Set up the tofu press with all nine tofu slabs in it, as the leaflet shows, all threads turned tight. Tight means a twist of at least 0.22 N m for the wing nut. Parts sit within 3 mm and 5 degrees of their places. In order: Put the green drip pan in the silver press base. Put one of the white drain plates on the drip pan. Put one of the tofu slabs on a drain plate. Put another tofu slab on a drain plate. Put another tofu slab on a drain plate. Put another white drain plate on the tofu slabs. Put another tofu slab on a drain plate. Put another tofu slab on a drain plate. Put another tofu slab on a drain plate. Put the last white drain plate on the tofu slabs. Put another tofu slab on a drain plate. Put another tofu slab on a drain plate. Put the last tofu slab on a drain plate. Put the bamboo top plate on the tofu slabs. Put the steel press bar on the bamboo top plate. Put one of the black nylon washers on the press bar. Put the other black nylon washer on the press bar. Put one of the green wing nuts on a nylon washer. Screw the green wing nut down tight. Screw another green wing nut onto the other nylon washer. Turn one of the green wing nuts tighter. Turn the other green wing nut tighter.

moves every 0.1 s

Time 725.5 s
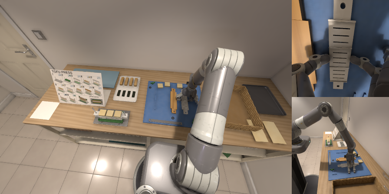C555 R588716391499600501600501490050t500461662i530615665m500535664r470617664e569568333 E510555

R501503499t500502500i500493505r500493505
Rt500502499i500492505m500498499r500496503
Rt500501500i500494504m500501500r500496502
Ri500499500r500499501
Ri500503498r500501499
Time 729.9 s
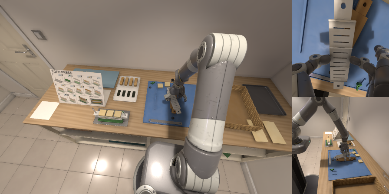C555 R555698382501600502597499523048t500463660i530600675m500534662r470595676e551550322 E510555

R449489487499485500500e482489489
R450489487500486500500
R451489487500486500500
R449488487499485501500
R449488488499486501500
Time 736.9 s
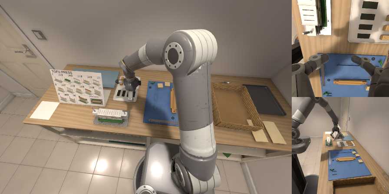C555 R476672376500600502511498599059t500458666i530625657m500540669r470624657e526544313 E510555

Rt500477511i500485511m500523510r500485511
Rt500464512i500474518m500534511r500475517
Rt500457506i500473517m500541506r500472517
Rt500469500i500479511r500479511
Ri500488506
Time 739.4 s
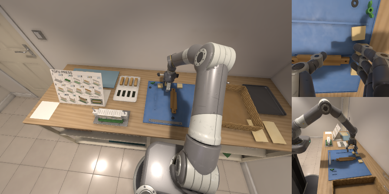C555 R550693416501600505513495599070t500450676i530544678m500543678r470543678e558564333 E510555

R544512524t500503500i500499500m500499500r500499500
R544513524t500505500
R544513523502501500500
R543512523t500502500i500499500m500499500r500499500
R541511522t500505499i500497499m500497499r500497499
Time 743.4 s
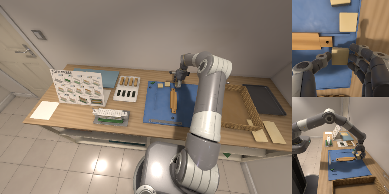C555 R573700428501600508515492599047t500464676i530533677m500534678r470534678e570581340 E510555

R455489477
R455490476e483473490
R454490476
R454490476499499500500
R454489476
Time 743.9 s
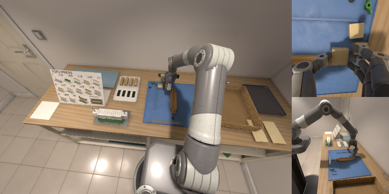C555 R547695415501600508513492599046t500465675i530533677m500534678r470534678e559566334 E510555

R454489476
R454490476
R454490476
R454490476
R454490476500499500500i500499500m500497499r500498500
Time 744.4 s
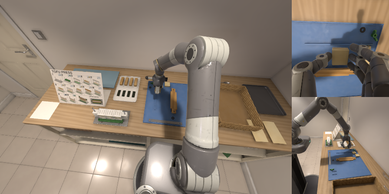C555 R522690402501600508513492599046t500465675i530533677m500533678r470533678e546555328 E510555

R454490476
R455490476
R455490476499499501500t500503500
R454490476
R454490476e482493490
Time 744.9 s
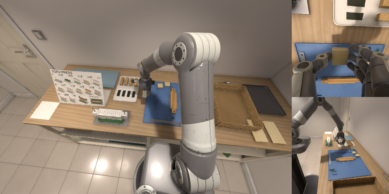C555 R497684389501600508512492599045t500465676i530532677m500533678r470533678e533549321 E510555

R454490476
R455490476
R455490476499499500500t500502500m500498500
R454490476t500501500i500500501m500499500r500499500
R454491476
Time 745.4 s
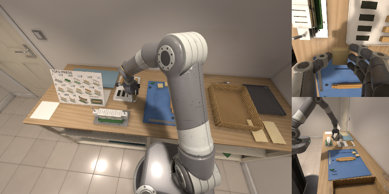C555 R471679376501600507511493599045t500465676i530533678m500533678r470533678e522546315 E510555

R456493473t500501500i500501501
R458496470500499500500
R460499467
R464504463t500501500
R469507462m500499500
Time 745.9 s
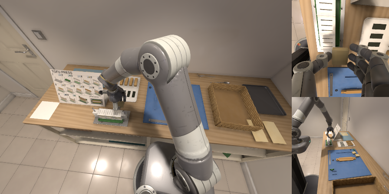C555 R450679358501600507511493599046t500464676i530533678m500533678r470533678e511546308 E510555

R478508468
R486507476t500501500
R494504488r500500499
R499501496r500500499
Rr500499500
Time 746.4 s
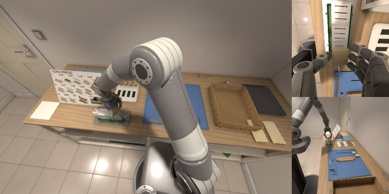C555 R444681349501600507510493599046t500464676i530533678m500533678r470533677e506546305 E510555

Rr500500501
R500501500500499500500
R500511500
R500520501500499499500
R500522501
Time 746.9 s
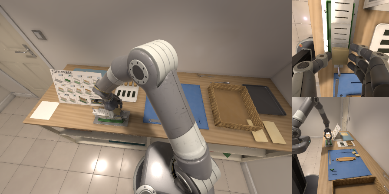C555 R444687350502600507509493599046t500464676i530533678m500533678r470534679e504548307 E510555

R499517500t500501500m500499500
R500509499t500501500m500499500
R501504499t500499500i500501500m500501500r500501500
Rt500498500i500503500m500502500r500503500
Rt500496500i500504500m500504500r500504500
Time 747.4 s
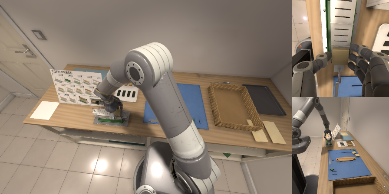C555 R444691349502600507509493599049t500463676i530534678m500535678r470535679e501551309 E510555

Rt500495500i500505500m500505500r500505500
Rt500494500i500506500m500506500r500506500
Rr500504500
hold
R500497500
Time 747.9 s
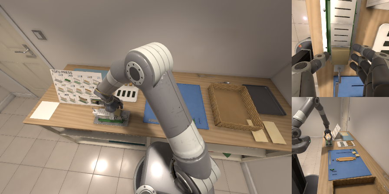C555 R444691349502600507509493599061t500457676i530541678m500541678r470541679e501550309 E510555

R500487500e507494498
R501475501t500498500i500502500m500502500r500502500e512489494
R509470507e517486492
R518471514e521486494
R528479523
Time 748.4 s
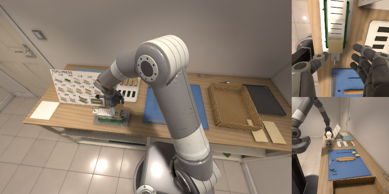C555 R449677354501600508509492599064t500456676i530542678m500542678r470542678e509544306 E510555

R536489530
R539498533
R540502533
R539506532499501500500
R539510531
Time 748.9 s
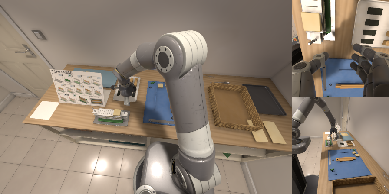C555 R471678371501600506510494599064t500456676i530542678m500542678r470542678e520544311 E510555

R539512532
R539512532500500500500
R539512531
R539512531500501500500
R538512532
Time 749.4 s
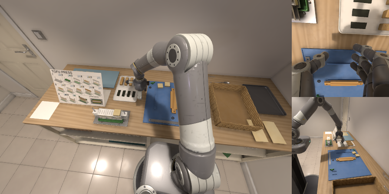C555 R492684389501600505510495599064t500455676i530542678m500542678r470542678e529549320 E510555

R538512532
R539512531500500501500
R539511531
R539511531500501500500
R538512531e521520518
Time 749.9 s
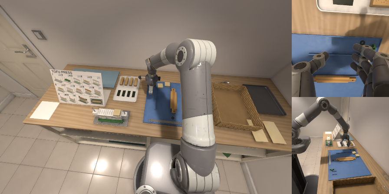C555 R513691406501600504511496599064t500455676i530542678m500543678r470542678e539559330 E510555

R539512531e522522517
R540512532500500500500
R539512532
R538511532500501500500
R538512531
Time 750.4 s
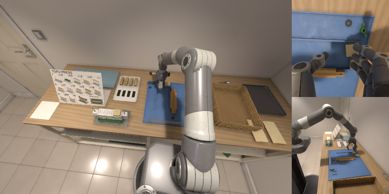C555 R535698423501600503512497599064t500455676i530542678m500543678r470542678e550573339 E510555

R539512531
R537512531
R534511528500500500500
R524513519
R513514511
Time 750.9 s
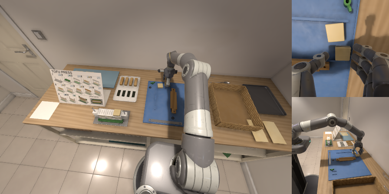C555 R552705437500600502512498599064t500455676i530542678m500543678r470542678e556591346 E510555

R505509504
R501503501
hold
hold
hold
hold
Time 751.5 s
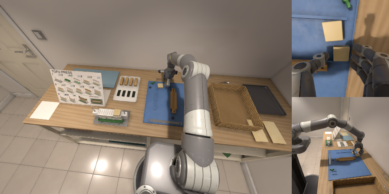C555 R552706438501600503512497599064t500455676i530542678m500543678r470542678e556593347 E510555

R499499500
hold
hold
R500500500
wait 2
R500499502503499500500
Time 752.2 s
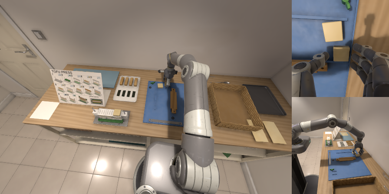C555 R552706438501600503511497599064t500455676i530542678m500543678r470542678e556593347 E510555

R500498503505498500500
R500500502
R500503500
R500506500
R500505500
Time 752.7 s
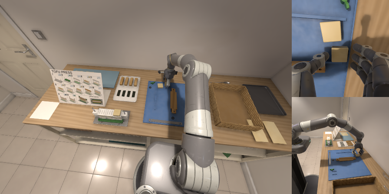C555 R552707439501600507510493599064t500455676i530542678m500543678r470542678e557592347 E510555

R500505500
R500505500
R500505500
R500504500t500505500i500496500m500495500r500495500
R500504500i500495500
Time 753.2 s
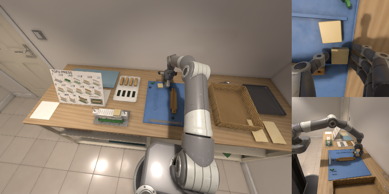C555 R552710439501600507510493599061t500457676i530541678m500541678r470541679e557594347 E510555

R500505500t500506500i500495500m500495500r500494500
Rt500506500i500495500m500494500r500494500
Rt500502500i500499500m500499500r500499500
Rt500504499i500497499m500497499r500498499
Rt500505498i500497499m500498499r500497499
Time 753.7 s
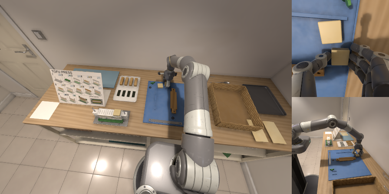C555 R552711439501600507510493599051t500462676i530536678m500536678r470536678e557594347 E510555

Rm500497499
Rt500504499
R500498499
R499487499m500497500
R497475498
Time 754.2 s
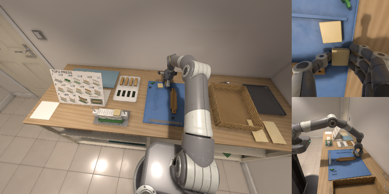C555 R552708438501600507510493599048t500464675i530534677m500535678r470535678e557593347 E510555

R484474489
R470481478
R461487473
R459490471
R458492470r500498500
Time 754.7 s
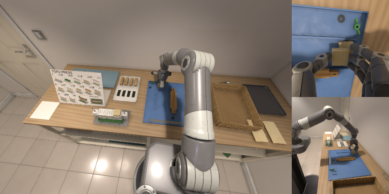C555 R534699426501600508510492599047t500464675i530534677m500535678r470534678e550576341 E510555

R459492470
R458491470r500498500e484478488
R458491470t500503500
R458492470i500499501
R459492470
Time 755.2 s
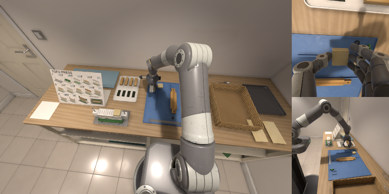C555 R511695409501600508510492599046t500465676i530534678m500534678r470534678e540564334 E510555

R459491470i500498500m500497499r500497499
R459491470
R458492470
R458492470t500502500m500498500r500498500
R458492471r500499500
